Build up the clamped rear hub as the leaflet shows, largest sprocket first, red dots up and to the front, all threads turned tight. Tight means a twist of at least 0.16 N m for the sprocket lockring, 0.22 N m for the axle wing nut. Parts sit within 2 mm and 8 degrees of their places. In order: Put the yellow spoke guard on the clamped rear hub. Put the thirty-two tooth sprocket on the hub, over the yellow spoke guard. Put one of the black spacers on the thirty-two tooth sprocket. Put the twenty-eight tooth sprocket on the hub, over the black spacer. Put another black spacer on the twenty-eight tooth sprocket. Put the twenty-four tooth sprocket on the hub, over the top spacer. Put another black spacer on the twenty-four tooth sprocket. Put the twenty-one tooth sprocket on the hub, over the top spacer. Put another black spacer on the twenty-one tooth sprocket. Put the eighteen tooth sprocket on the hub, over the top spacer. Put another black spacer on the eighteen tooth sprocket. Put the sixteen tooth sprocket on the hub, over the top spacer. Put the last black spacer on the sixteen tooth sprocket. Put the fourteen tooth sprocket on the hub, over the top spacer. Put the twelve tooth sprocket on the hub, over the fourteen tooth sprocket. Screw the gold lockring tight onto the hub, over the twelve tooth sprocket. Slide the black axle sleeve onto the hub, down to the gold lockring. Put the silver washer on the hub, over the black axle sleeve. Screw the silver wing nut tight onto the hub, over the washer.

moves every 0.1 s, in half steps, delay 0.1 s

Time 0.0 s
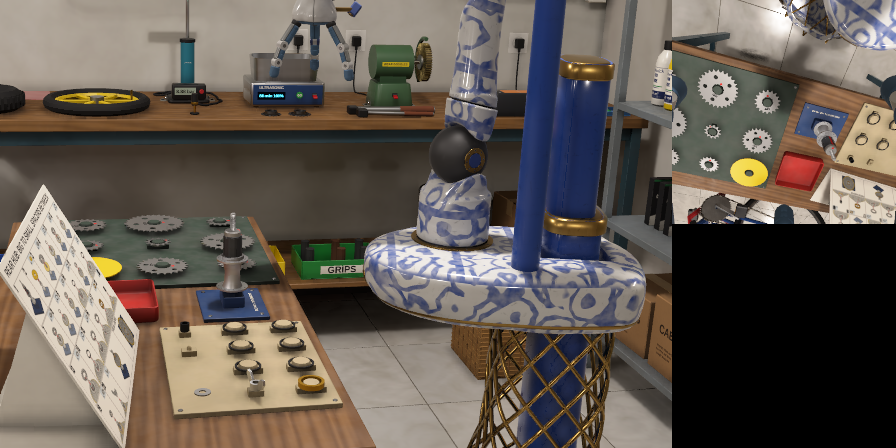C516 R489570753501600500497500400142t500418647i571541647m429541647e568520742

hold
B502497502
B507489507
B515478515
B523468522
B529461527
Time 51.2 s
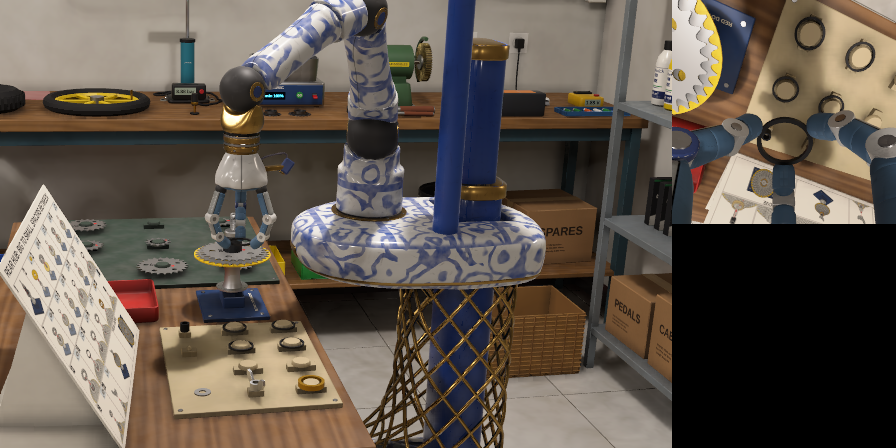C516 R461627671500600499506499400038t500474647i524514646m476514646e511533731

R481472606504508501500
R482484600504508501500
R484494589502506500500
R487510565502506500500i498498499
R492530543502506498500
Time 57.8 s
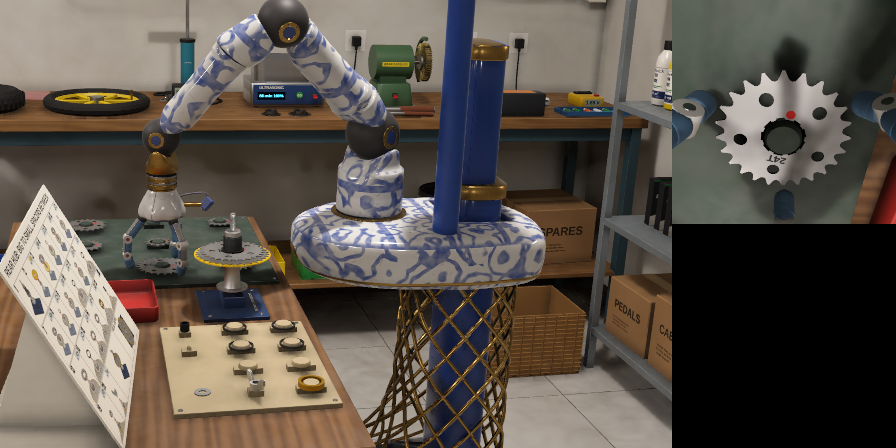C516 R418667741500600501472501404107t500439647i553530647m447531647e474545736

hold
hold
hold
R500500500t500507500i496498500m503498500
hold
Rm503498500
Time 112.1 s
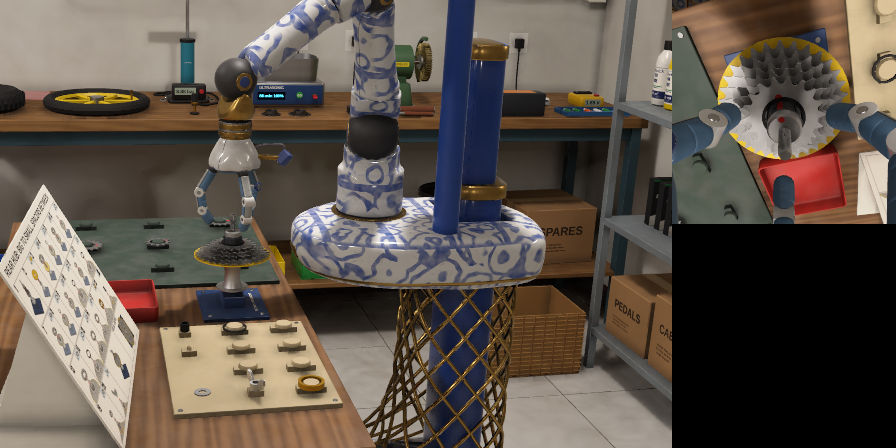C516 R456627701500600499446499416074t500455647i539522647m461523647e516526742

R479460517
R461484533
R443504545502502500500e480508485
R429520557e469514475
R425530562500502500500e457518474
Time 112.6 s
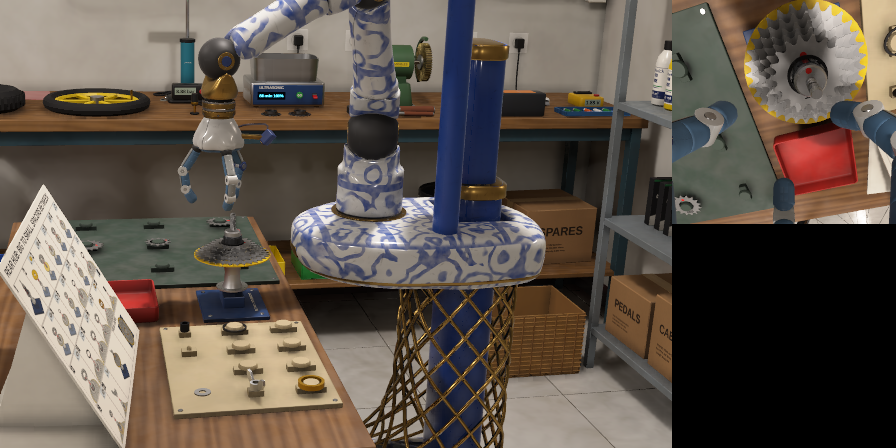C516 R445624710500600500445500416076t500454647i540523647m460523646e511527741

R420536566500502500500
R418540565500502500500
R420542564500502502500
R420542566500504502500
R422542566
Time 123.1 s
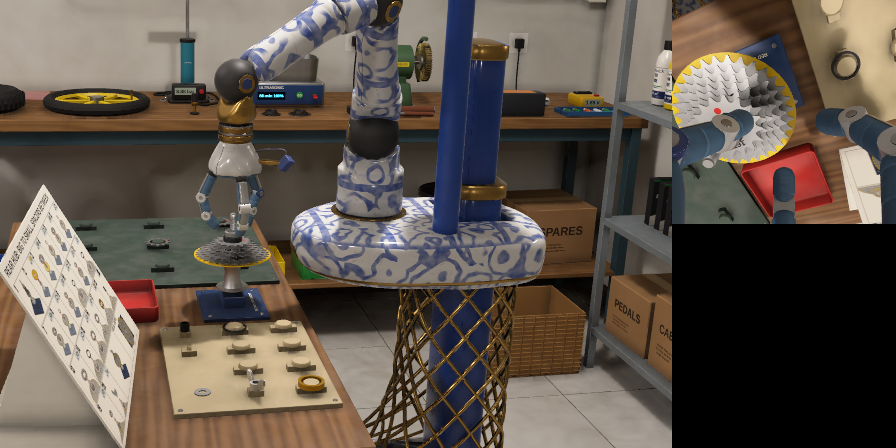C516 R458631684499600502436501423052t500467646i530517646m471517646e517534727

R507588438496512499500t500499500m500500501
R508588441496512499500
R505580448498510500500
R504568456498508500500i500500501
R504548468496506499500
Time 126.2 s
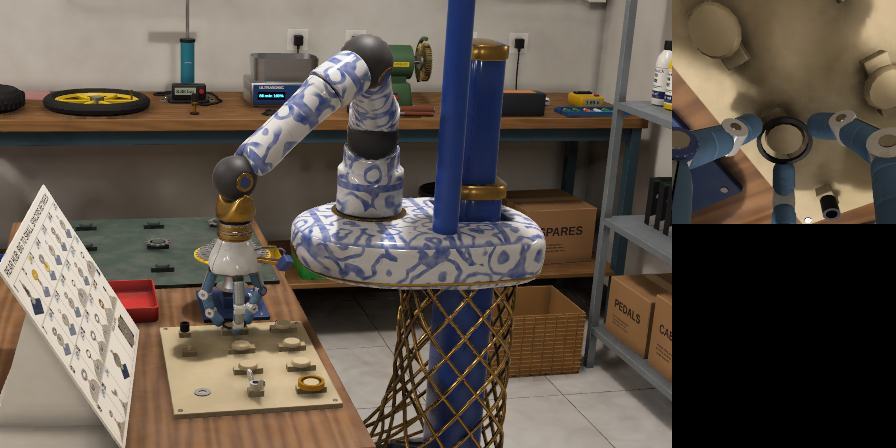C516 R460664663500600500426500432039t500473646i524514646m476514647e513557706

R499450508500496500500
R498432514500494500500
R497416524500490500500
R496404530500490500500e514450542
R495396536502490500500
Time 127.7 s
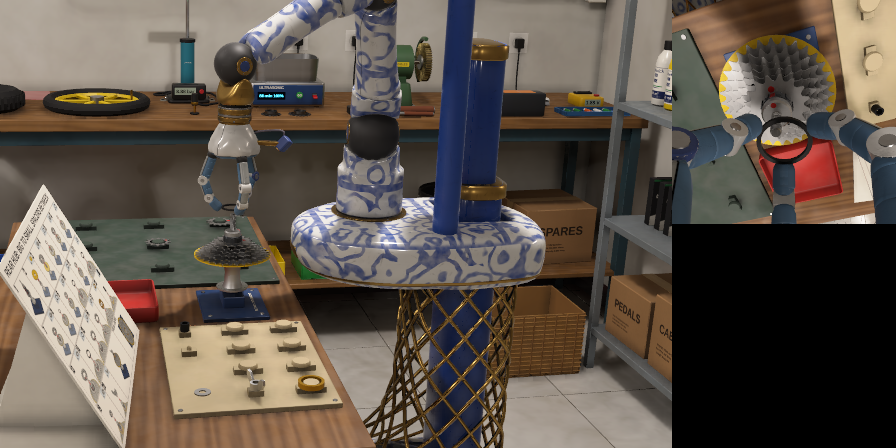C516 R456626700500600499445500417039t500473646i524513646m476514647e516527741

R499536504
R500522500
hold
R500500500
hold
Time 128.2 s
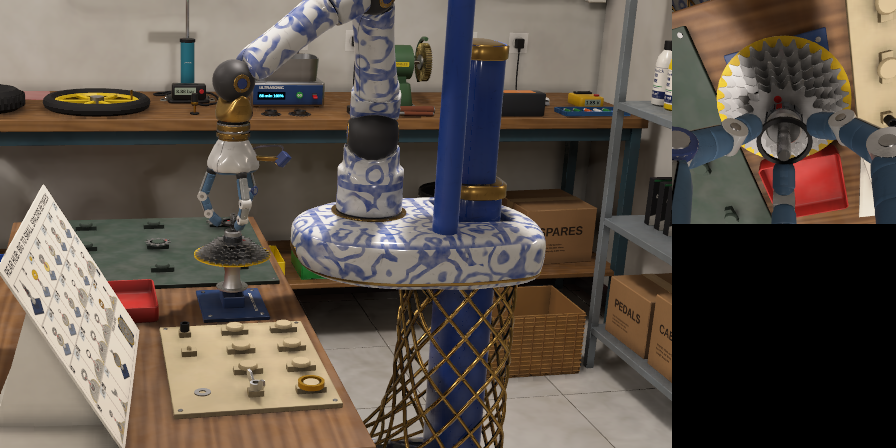C516 R456631700500600500446500416039t500473646i524513646m476514647e515528738

R500500500
R500506500i498500500m503498499
R500512500
R500514500
R500514500
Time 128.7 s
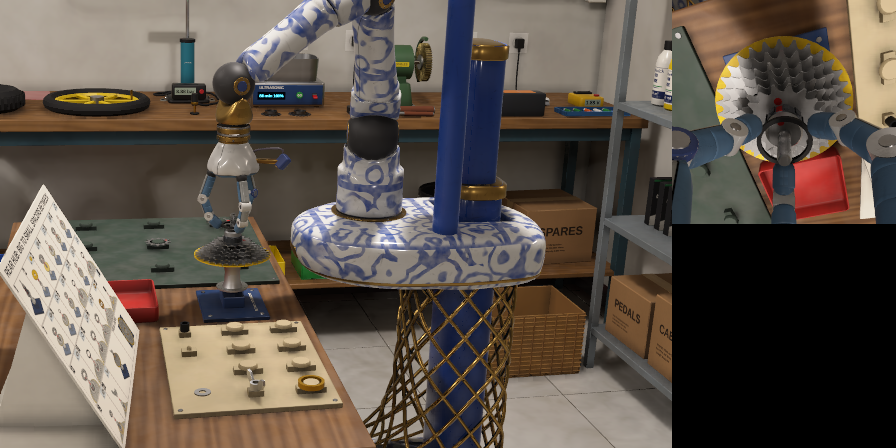C516 R456633700500600500446500416039t500473646i524514647m476513646e515528738

R502514502
R502514500
R500516500
R500516500t500501500i498499499m502499499
R500510500i499500500m501500500
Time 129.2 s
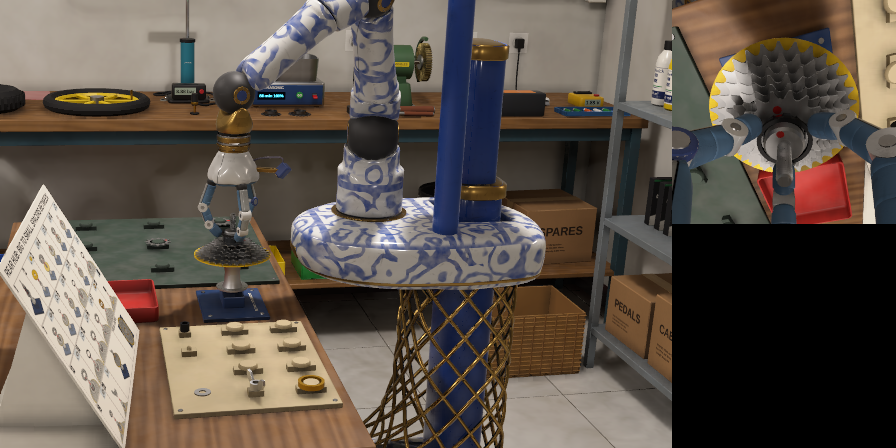C516 R456637700500600500446500416039t500473646i524514647m476513646e514530735

Rt500499500i501500500m499500500
Rt500499500i502501500m499501500
Rt500498500i502501500m498501500
Rt500497500i503502500m498502500
Rt500495500i503502500m496502500
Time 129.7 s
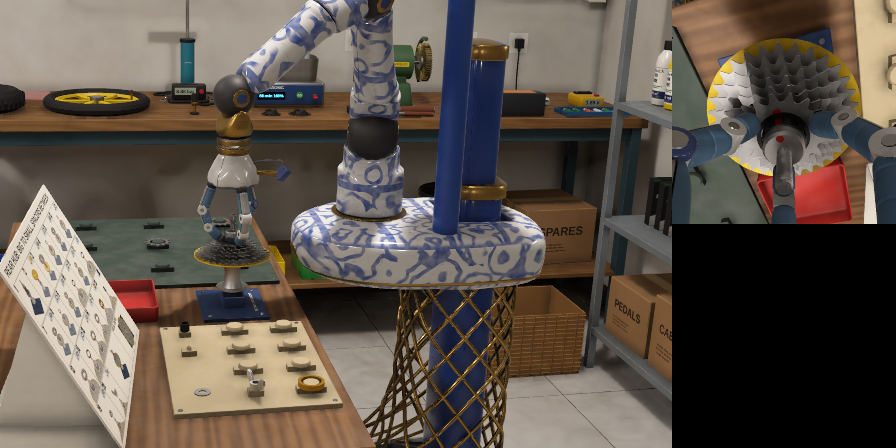C516 R456638700500600500446500416043t500471646i526515647m475515647e514530735

hold
hold
Rt500499500m499501500
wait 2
R500476502t500495500i505503500m495503500
R500452502500498500500t500491500i508505500m492505500
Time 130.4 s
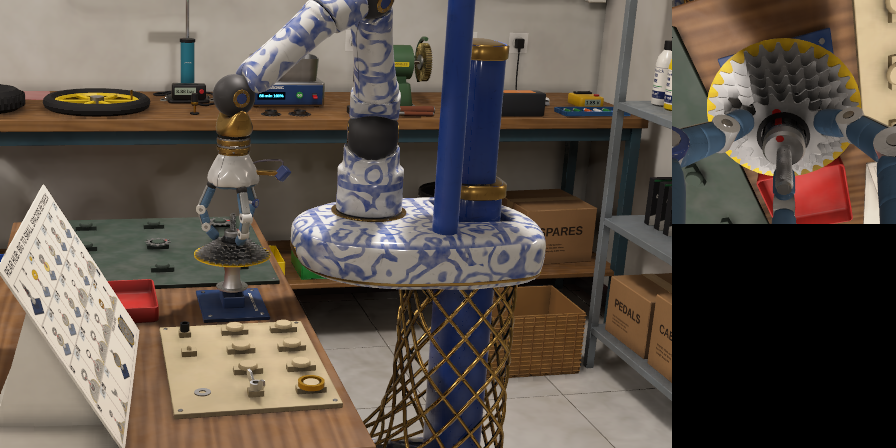C516 R456637700500600500446500416051t500467647i529517647m471517647e514529736

R500436502e514482530
R499438506500498500500t500495500e512484532
R497450522m498501500e507482539
R494468546502498500500
R489488567
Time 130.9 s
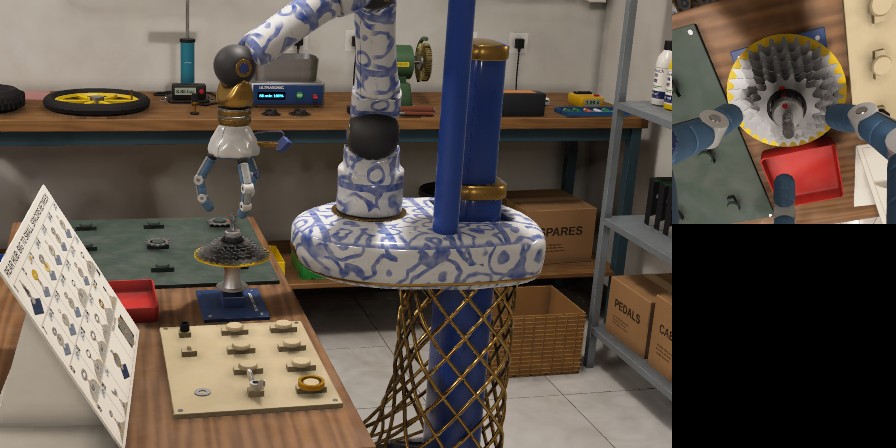C516 R455623704500600499447499415068t500458647i536521647m464521647e516524746

R486504583500498500500
R484516597500498500500
R484522603502496500500
R483528605502496500500
R484534603
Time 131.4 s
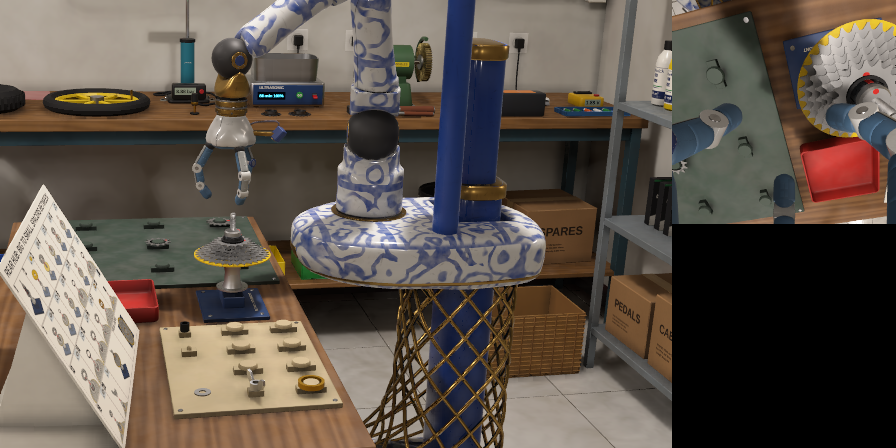C516 R452626727500600499450499413069t500458647i536521647m464521647e513521761

R486538603502498500500
R486538601502496500500e490500503
R484538601e486504488
R482538600502498500500e479506479
R482538600502498500500e467510475
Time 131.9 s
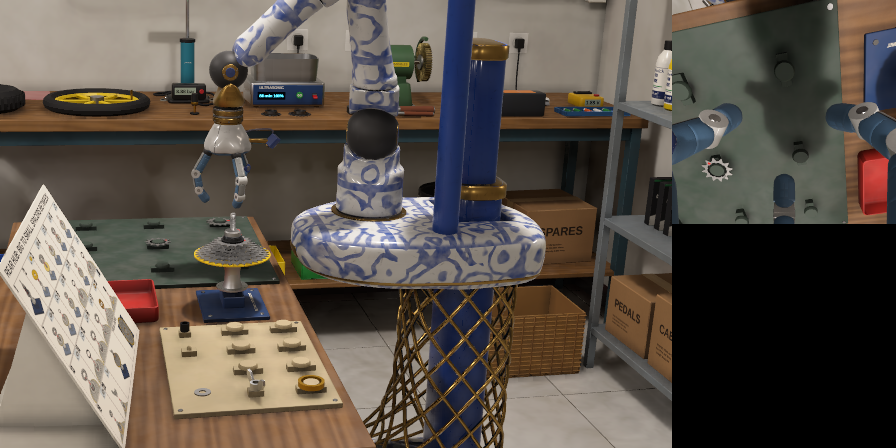C516 R448636754500600499452499412069t500458647i536521647m464521647e509521762

R484540603502496500500e455512474
R484540603e445516478
R482540602502496502500e435518487
R482540602
R484538603502498500500
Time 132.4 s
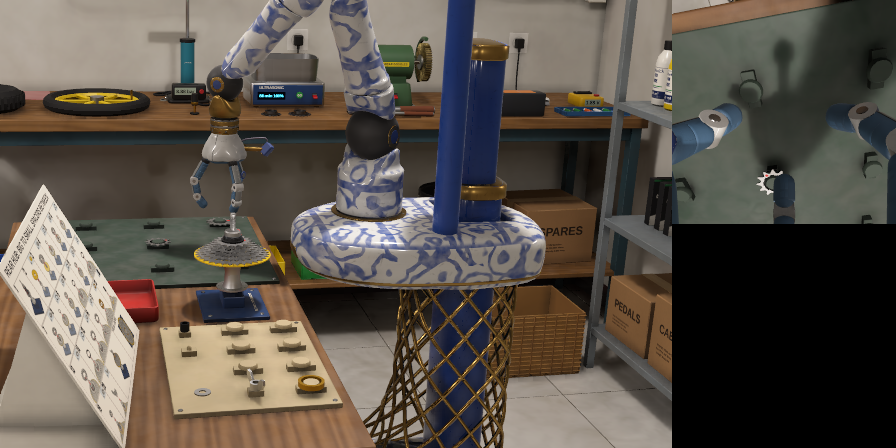C516 R444646781500600499455499411069t500458647i536521647m464521647e494525759

R484538603502498500500
R484538601502496502500
R484538601
R486536597502498500500e433536543
R488532583502498500500e444534541
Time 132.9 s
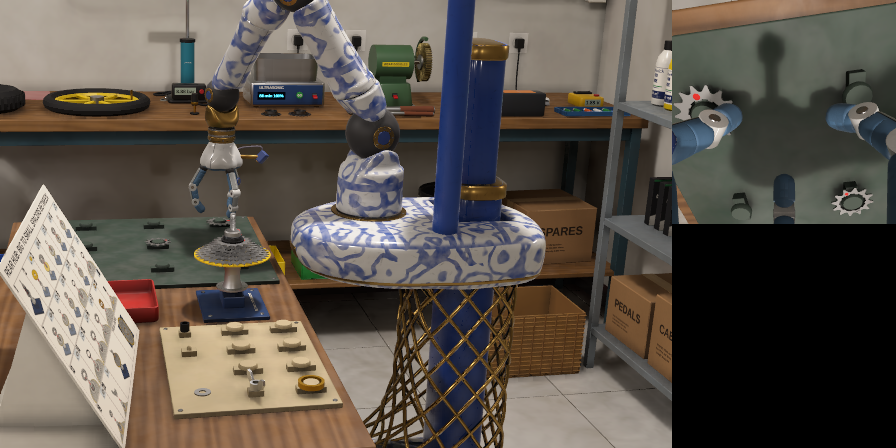C516 R440656807500600499457500410069t500458647i536521647m464521647e474534768

R489526567e458528539
R493518548500498502500e473518531
R496510532
R498504516
hold
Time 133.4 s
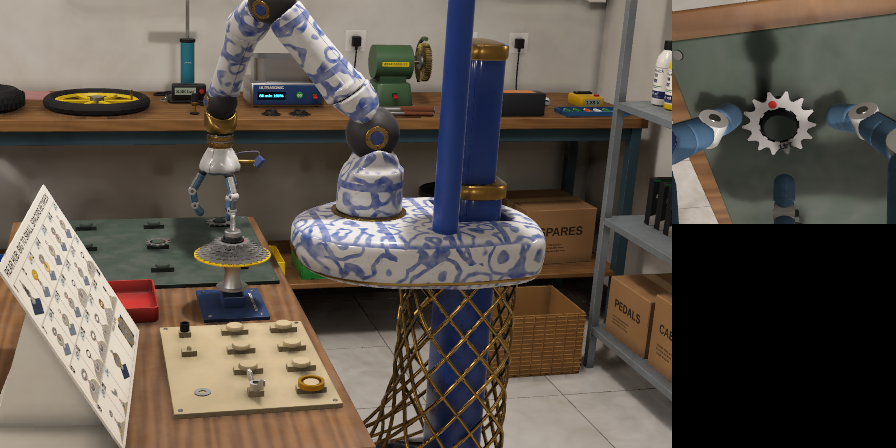C516 R438661821500600499459499409069t500458647i536521647m464521647e467539776

R500500500502500500500
hold
R500502498
R500510498
R502518498502502500500
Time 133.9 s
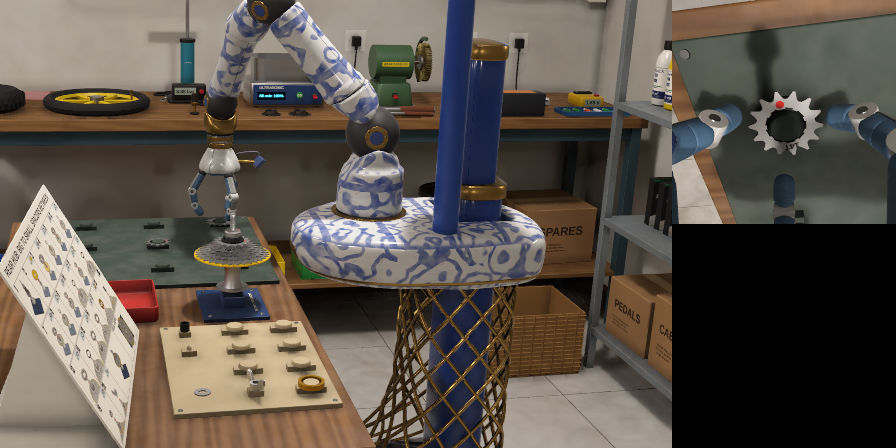C516 R438662821500600500459500409069t500458647i536521647m464521647e467539775

R502520498
R500516498
R500514500
R500514500
R500510500
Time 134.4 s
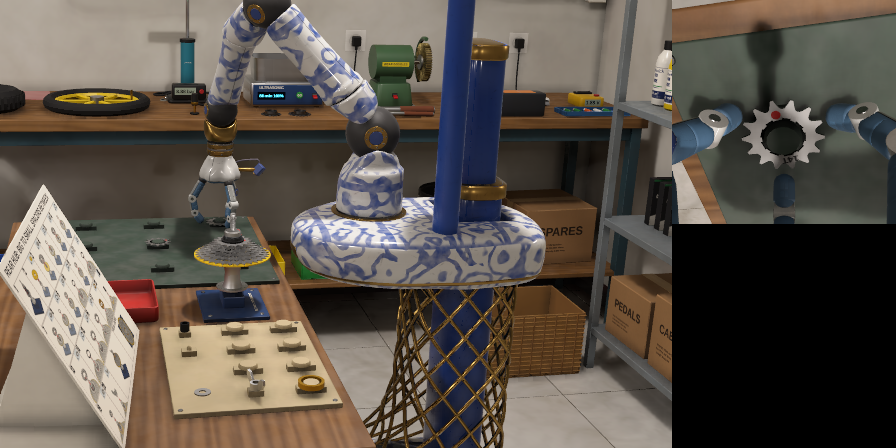C516 R438667821500600501458501409069t500458647i536521647m464521647e464541777

hold
hold
Rt500503500i498498500m502498500
Rt500505500i496497500m504497500
Rt500505500m504497500
Rt500505500i495498500m505498500
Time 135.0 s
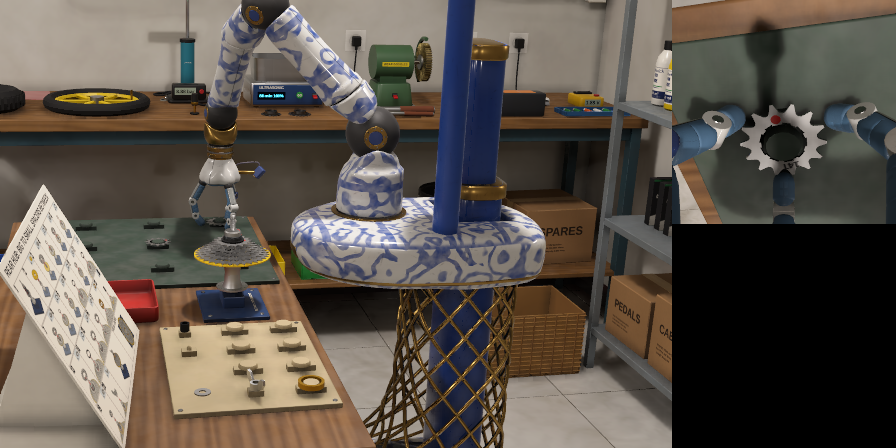C516 R438667821500600501458501409062t500462647i534520647m466519647e464541777

Rt500504500i495498500m504498500
Rt500502500i497499500
R500498500
R500492500i498499499
R500486500
R501478496
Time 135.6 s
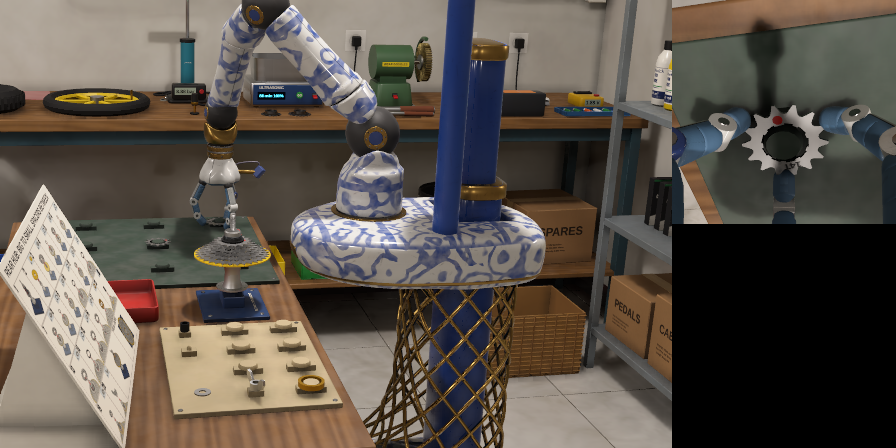C516 R438666821500600501458501409057t500464647i532519647m469518647e465540776

R503470490i499499500m502499499
R506462471
R507460449500502498500
R510460429m501499500e548470448
R511464419500502500500e554470447
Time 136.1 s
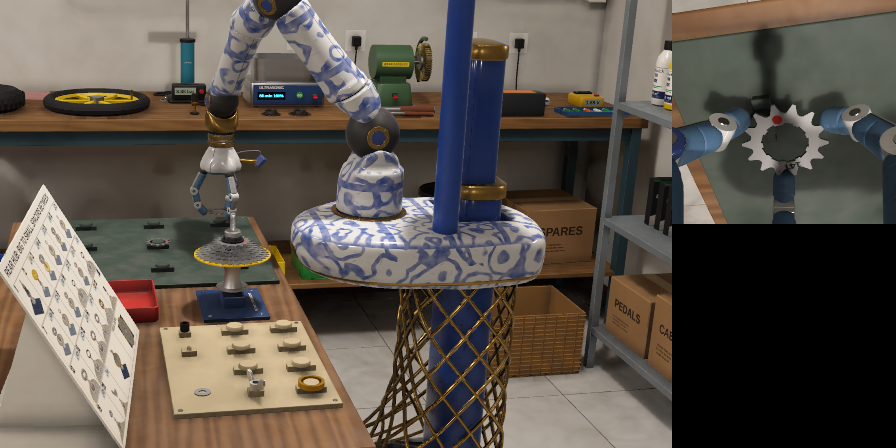C516 R440658813500600501457501410057t500464647i533519647m469518646e474533768

R515466407498504500500
R516464401
R514464399500502498500
R514464399500502498500e573478472
R517464395498504498500e573480482
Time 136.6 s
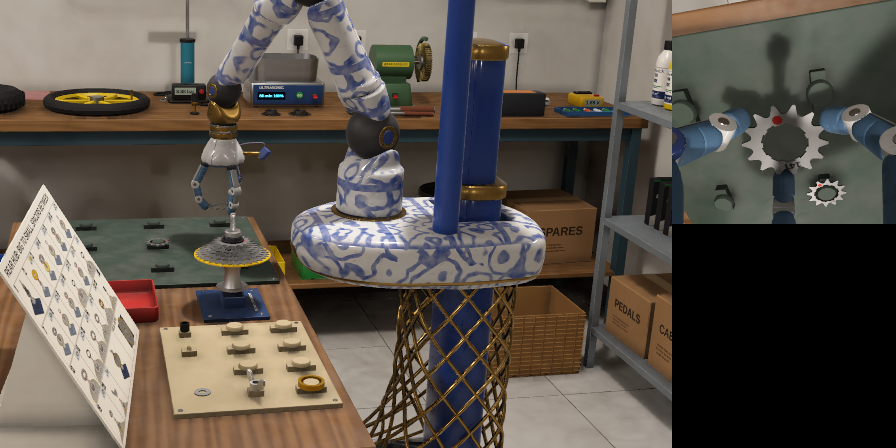C516 R443648788500600501455501411057t500464647i532518647m468518647e493526758

R516464397e567482495
R514464397498502500500e560482504
R515464395498502500500e553486511
R516464397498504500500e542490514
R516462397
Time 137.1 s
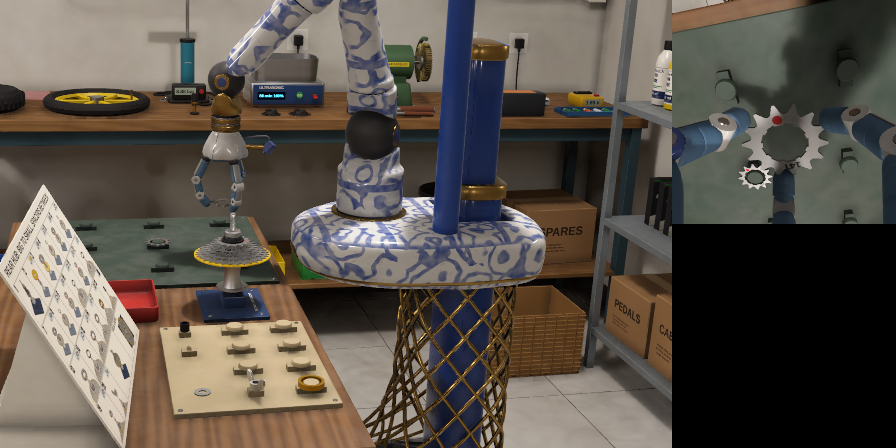C516 R447639761500600501453501412057t500464647i532518647m468518647e509522759

R516462397498502500500
R514462397498502500500m502500499
R515462395498504498500
R516464397
R517466395498502500500m501499500e515508462
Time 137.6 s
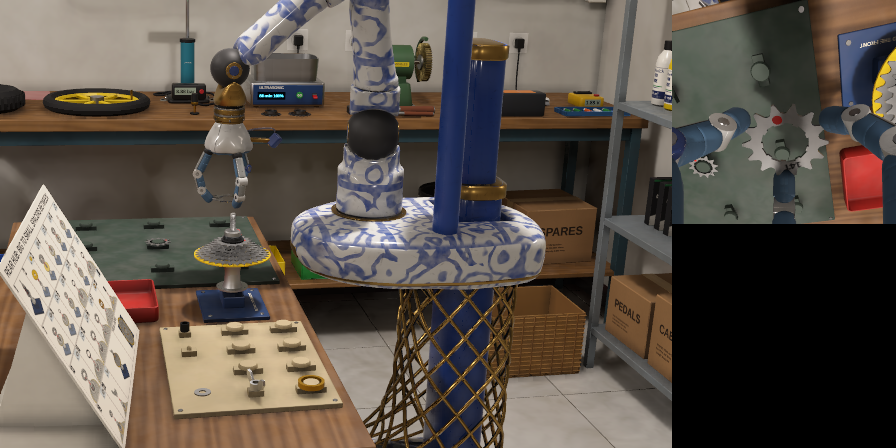C516 R451629734500600501450501413057t500464647i532518647m469518646e514521758

R514468397498502500500e517510454
R514472397498504500500e515514448
R514478401e514516445
R514488415e509518449
R509500433498502500500e506518456
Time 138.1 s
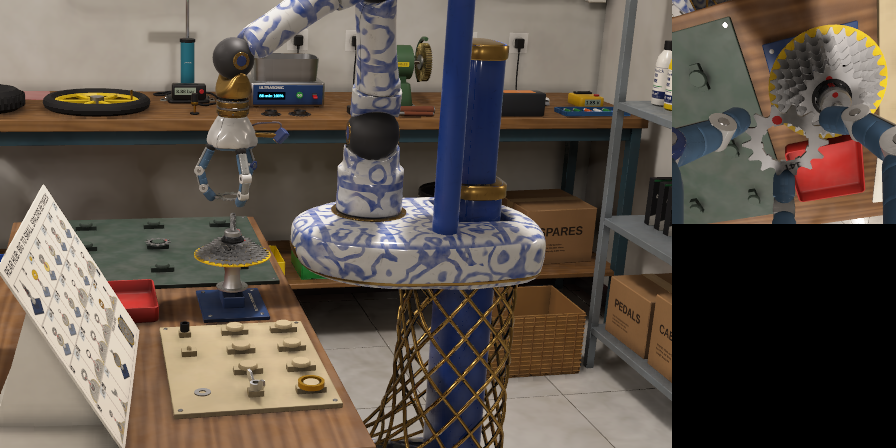C516 R455622708500600501448501415057t500464647i532518647m469518647e518525745

R504522460e501516464
R501540480e497514467
R501544494e495512475
R500538500498502500500
R502522502
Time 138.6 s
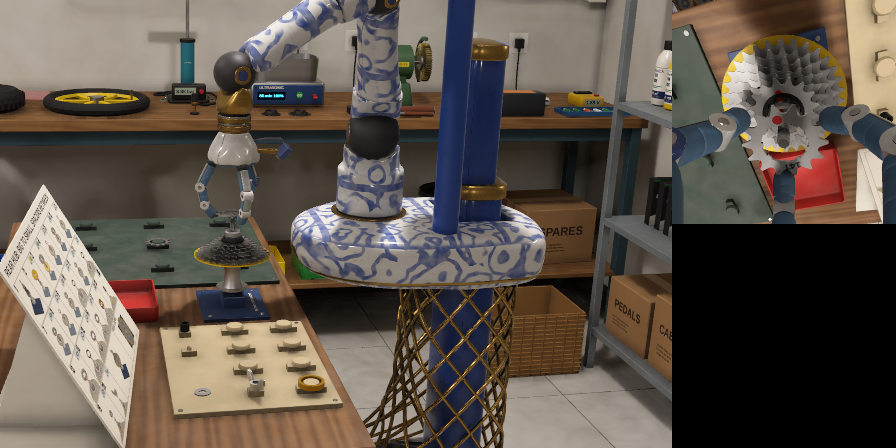C516 R456629700500600501447500415057t500464647i532518647m469518647e518528737

R500506500
hold
hold
R500506502
R498512502
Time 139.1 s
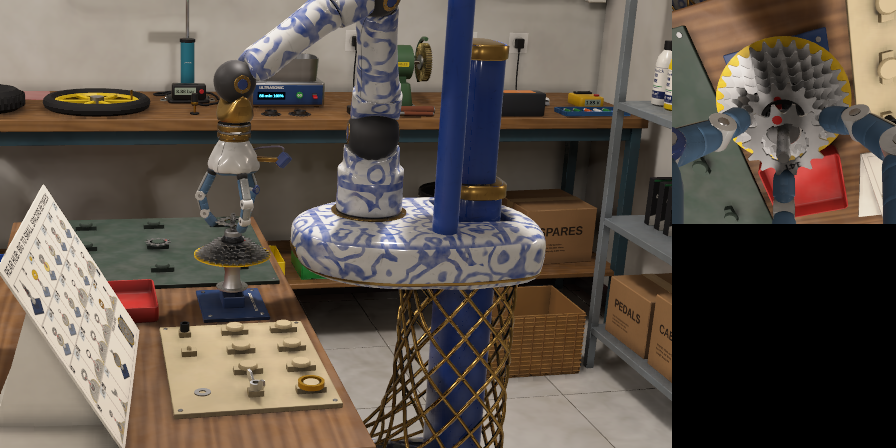C516 R456632700500600500446500416057t500464647i532518647m469518647e517529736

R498514500502500500500
R500514500
R500512500
R500512500
R500514500
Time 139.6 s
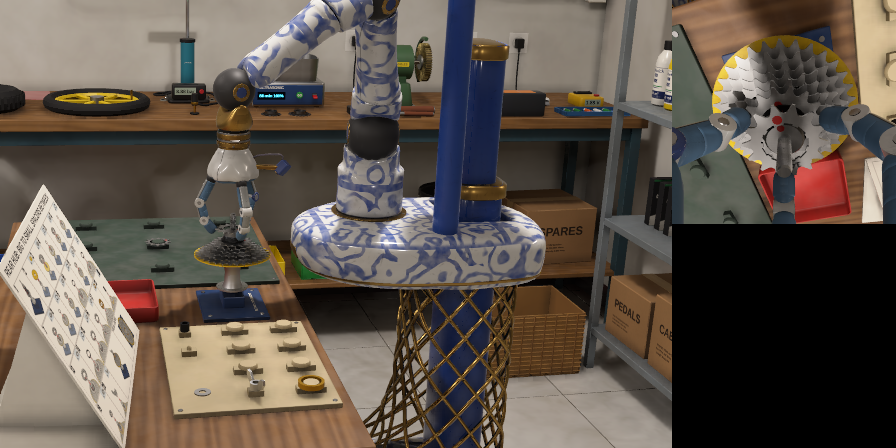C516 R455635700500600501446501416057t500464647i532518647m469518647e517530734

R500516502i499500500m501499500
R500510502
Rt500499500i501500500m499500500
Rt500498500i501501500m499501500
Rt500497500i502501500m498502500
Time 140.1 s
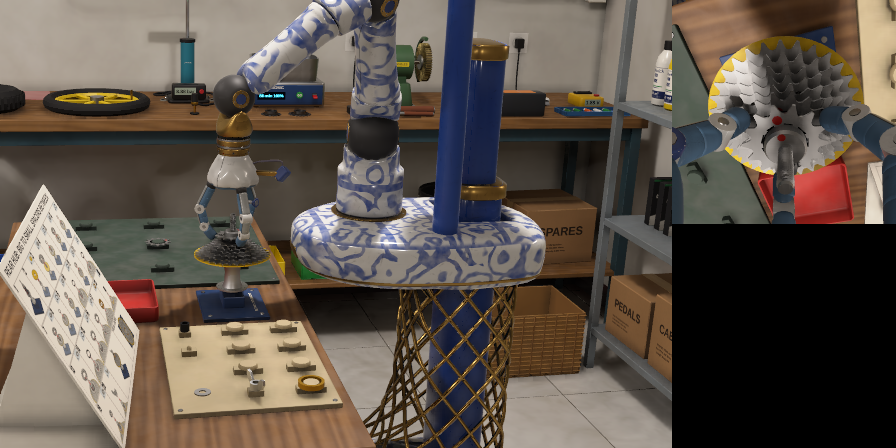C516 R456638701500600501446501416059t500463647i533519647m468518647e516531733

R500500500t500497500i503502500m497502500
Rt500494500i505503500m495503500
Ri504502500
Ri502501500
hold
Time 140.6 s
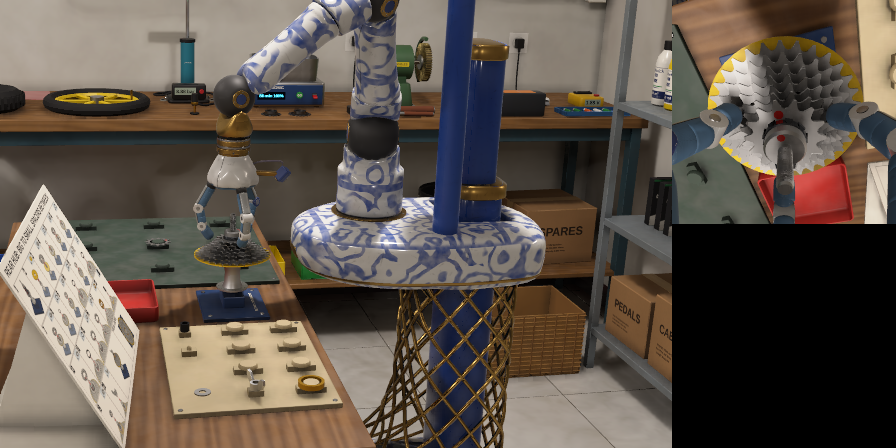C516 R456638701500600501446501416071t500456647i537522647m463522647e516531733

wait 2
R500476500t500502500i499500500m500499500
R500452500i498499500m502499500
R499438504500496500500t500502500
R497436508500492500500t500502500i498499500m502499500e508484531
R487448522500492500500t500502500i498499500m502499500
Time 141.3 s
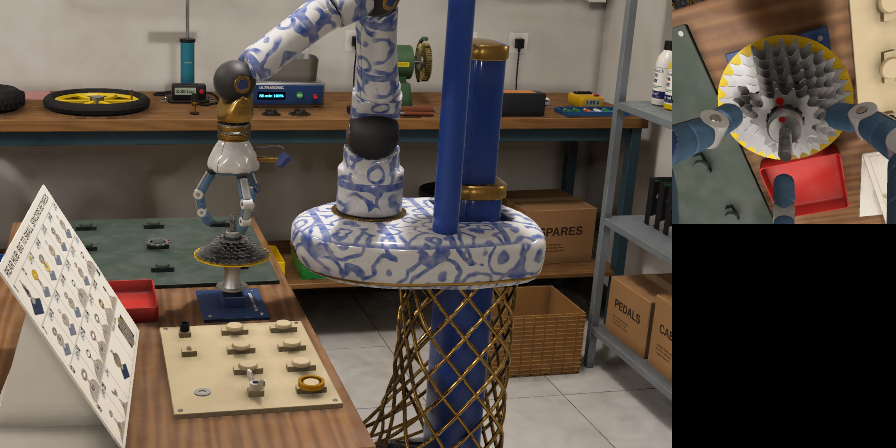C516 R456628701500600501448500415067t500458647i536521647m464521647e518527739

R476468539500492500500
R463486559502492498500t500502499i498498499m502498499
R455496573502492498500t500502500i499499500m501499500
R448506582500490500500t500502500i498499500m502499500
R445510589500488502500
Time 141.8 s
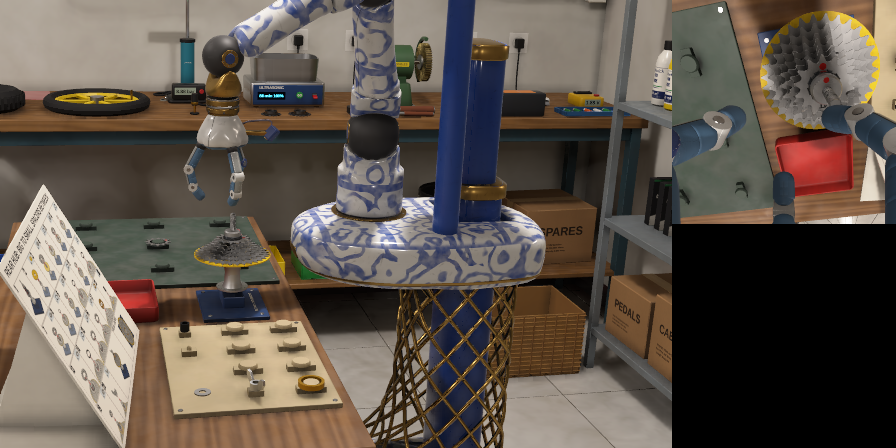C516 R447622714500600501455501411062t500461646i534519646m466519646e513525746

R445516591500490500500t500499500i499500500m501500500e471502504
R445520591502490500500t500499500m499500500e466506495
R445526589502490502500i501500500e461508492
R445528589500488502500m499500500e454512494
R447530589500488500500
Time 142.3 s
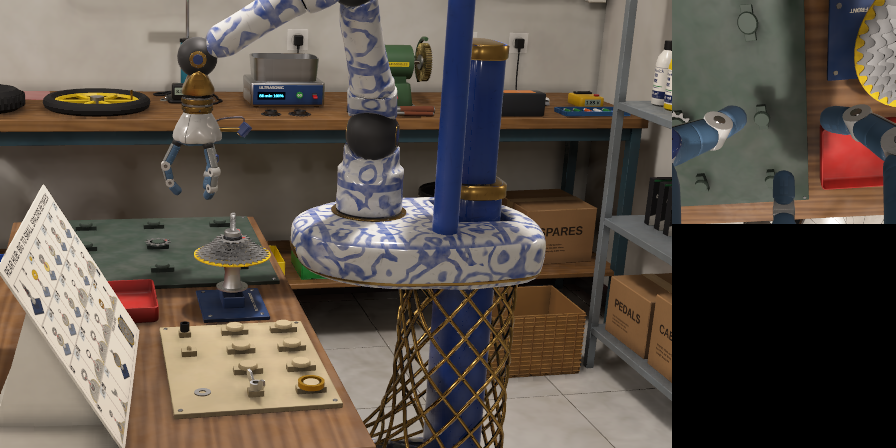C516 R433627738500600500464500407061t500461647i533519647m467519647e503526746

R447530589502490500500
R445530587502490502500
R448530586500490502500
R448534586500488502500
R450542582500488502500e430532508
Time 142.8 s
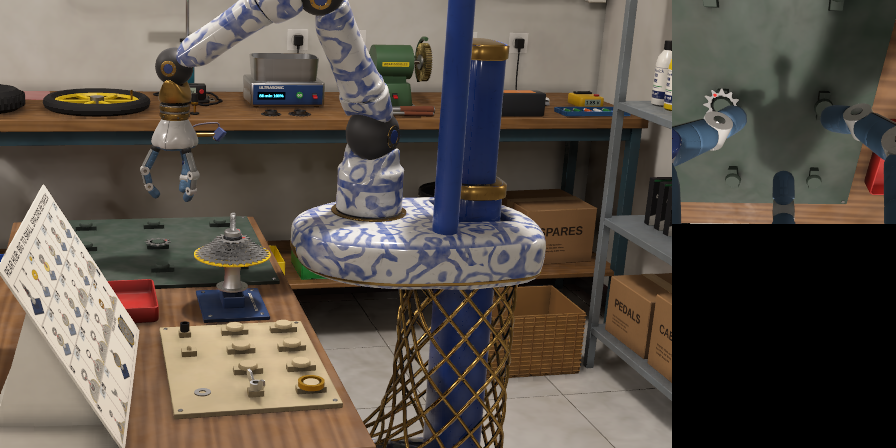C516 R419636761501600500474500404061t500461647i534519647m466519647e486532748

R456560571500488502500
R466574556500488502500
R479580537500488502500
R487576520500490502500
R495558505502494502500
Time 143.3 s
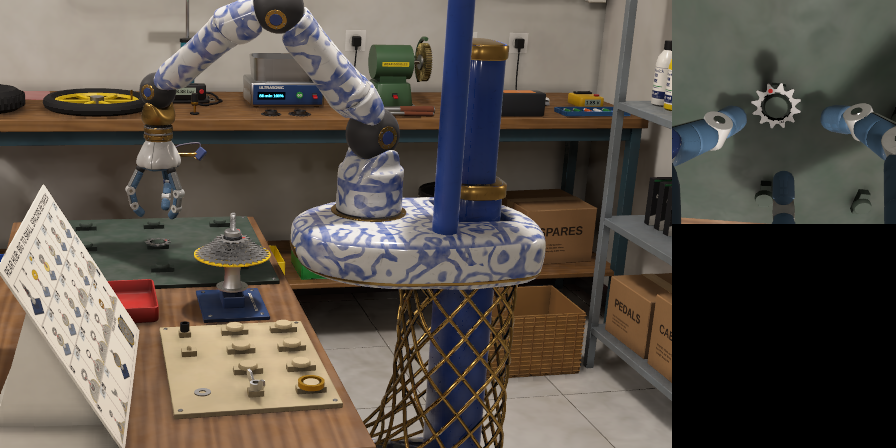C516 R410653777501600499485499401062t500461647i534519647m466519647e468543751

R498542500502496502500
R500522498
hold
hold
hold
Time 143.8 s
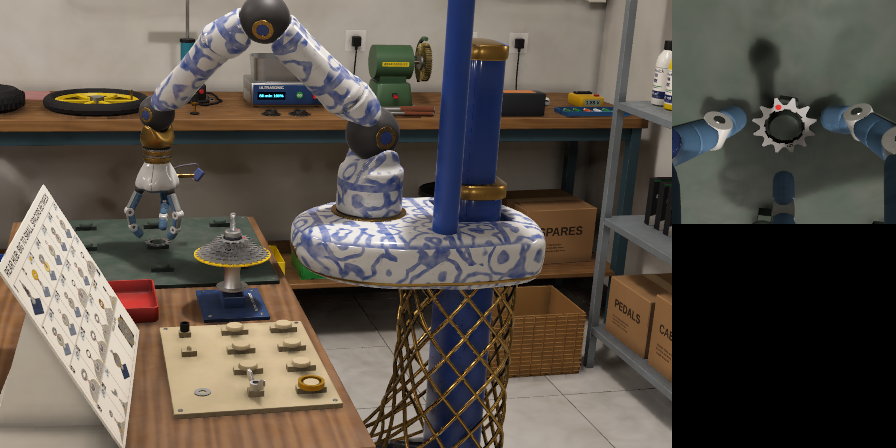C516 R410661777500600500487500401062t500461647i534519647m466519647e466545751

R500510500
R500520500
R500522500e489514494
R500518500
R500516500
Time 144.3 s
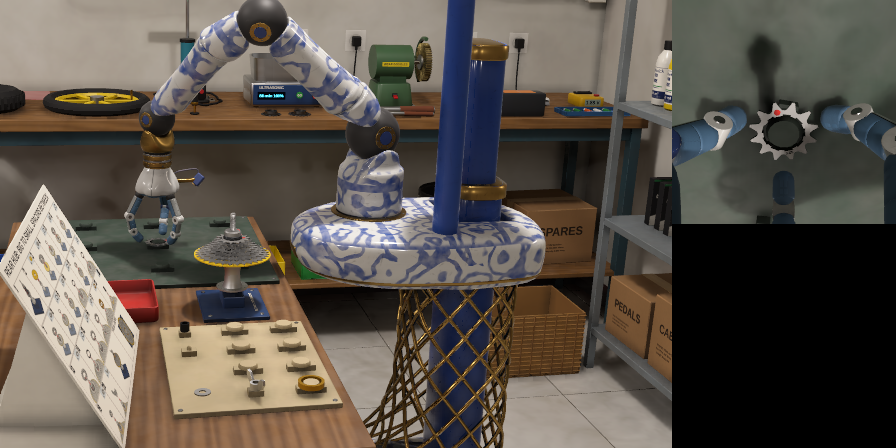C516 R410664777500600500487500401062t500461647i534519647m466519647e464547750

R500514500
hold
hold
hold
R500500500t500505500i496498500m504498500
hold
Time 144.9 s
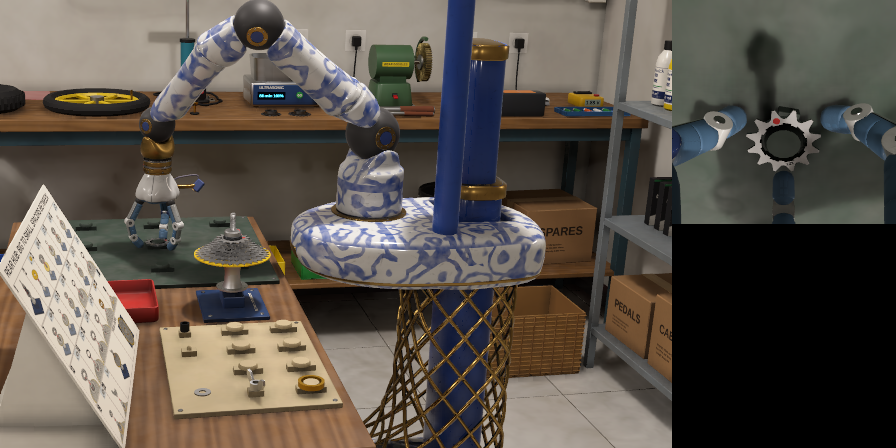C516 R410667777500600500487500401061t500461647i534519647m466519647e463548750

Rt500505500i496498500m504498500
Rt500505500i496498500m504498500
Rt500502500i498499500m502499500
Rt500501500i498499500m502499500
Rt500501499i498499499
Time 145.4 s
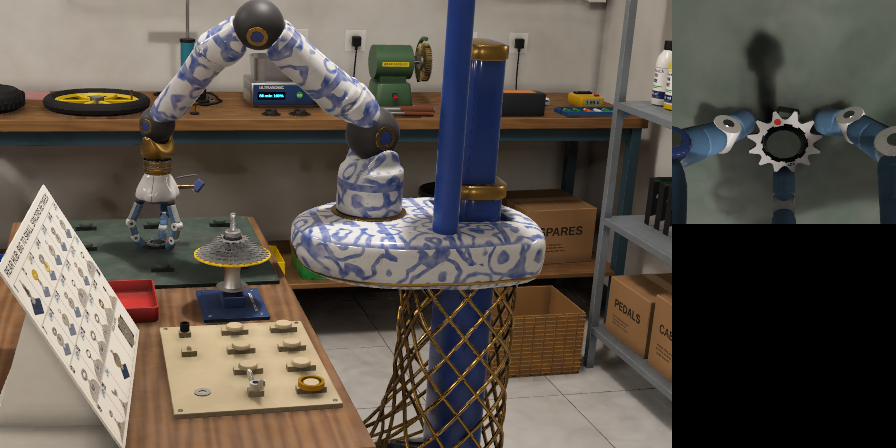C516 R410667777500600500487500401050t500468647i529517647m471516647e463548750

hold
R500496500
R500488500m502499499
R502478500500502500500t500501500
R502470500
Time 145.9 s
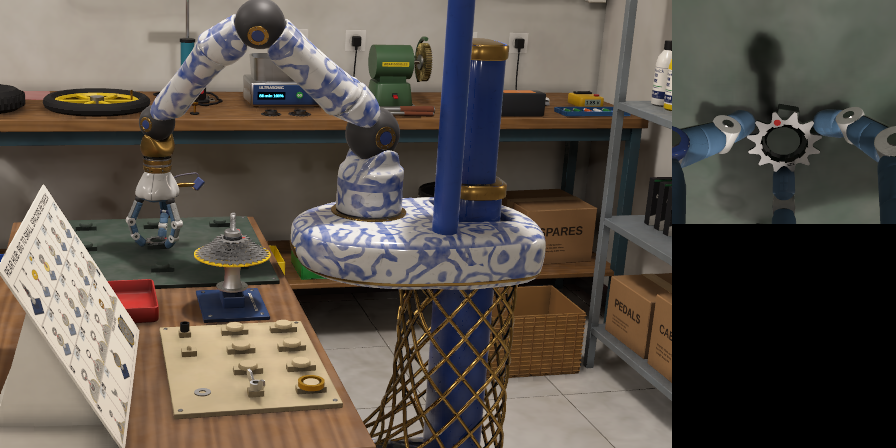C516 R410664777500600500487500401049t500468646i528516646m472516646e464547750

R505456493500504500500
R511438479500508500500
R523428463500510498500e555462480
R536426443500512498500e570458474
R545430427500512498500e578458477
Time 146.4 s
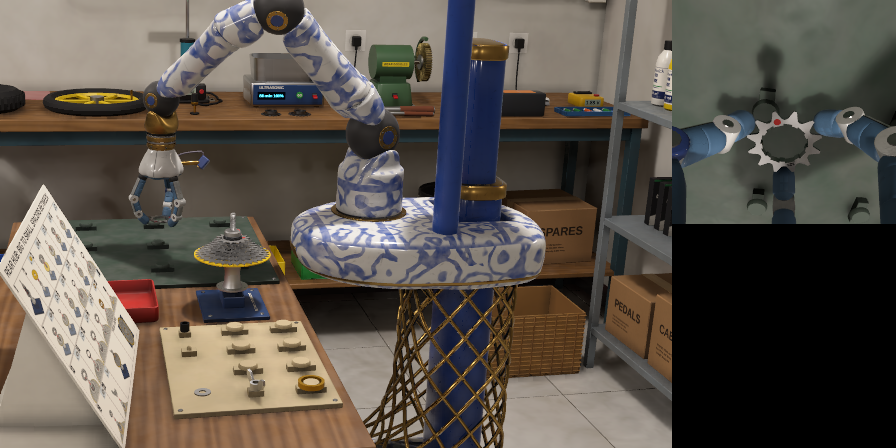C516 R414649769500600500479500402049t500468646i528516646m472516646e476538747

R550438420500512498500i499499500e581462483
R550440414500512498500e580464489
R552442414500512498500m501499500e577468495
R552442414500512498500i498499500e574472502
R553444412500512498500e569476510
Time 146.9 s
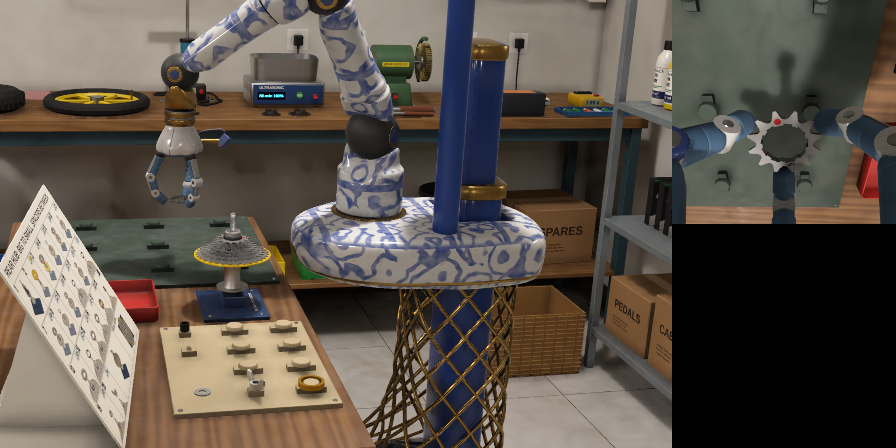C516 R427633748499600500469500405049t500468646i529516646m471516646e498528745

R553450412500512498500e561480513
R555456409498512498500e555484512
R557464407498512498500e546488506
R558474403500512498500e540494500
R558484403500512500500e534500491
